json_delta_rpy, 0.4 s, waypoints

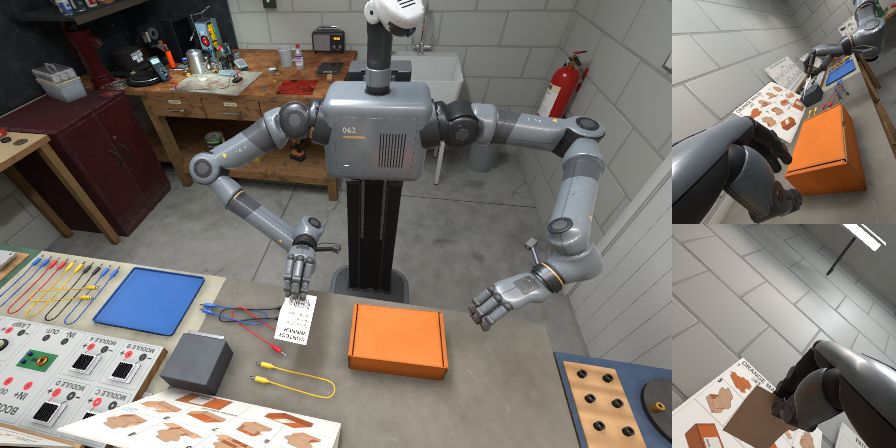R 503 -146 187, 91 -3 -41, 41 13 90, 0, tips 17 38 123, 24 50 125, 6 52 123, -12 46 120. L 489 277 157, 17 -34 -93, -44 82 -38, 31, tips 17 -23 123, 26 -71 125, 6 -70 124, -15 -71 121. Base. Camera 907 23 831, -70 -13 -70, -14 99 -4

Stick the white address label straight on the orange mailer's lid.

{"right": {"position": {"x": -6.1, "y": 97.0, "z": -4.6}, "rotation": {"roll": 0.0, "pitch": -3.0, "yaw": 1.1}, "thumb": {"thumb_x": 1.8, "thumb_y": 7.9, "thumb_z": -2.3}, "index": {"index_x": -0.9, "index_y": -6.8, "index_z": -2.7}, "middle": {"middle_x": 0.0, "middle_y": -4.0, "middle_z": -1.6}, "ring": {"ring_x": -0.2, "ring_y": 0.3, "ring_z": 0.3}}, "left": {"position": {"x": -0.5, "y": 0.3, "z": -0.4}, "rotation": {"roll": -0.1, "pitch": 0.0, "yaw": 0.0}, "grip": 0.32, "thumb": {"thumb_x": -0.1, "thumb_y": 0.2, "thumb_z": 0.2}, "index": {"index_x": 0.1, "index_y": 1.0, "index_z": 0.0}, "middle": {"middle_x": 0.0, "middle_y": -0.2, "middle_z": 0.0}, "ring": {"ring_x": -0.5, "ring_y": 0.1, "ring_z": 0.0}}, "base": {"forward": 0.0, "left": -0.1, "turn_left": 0.0}}
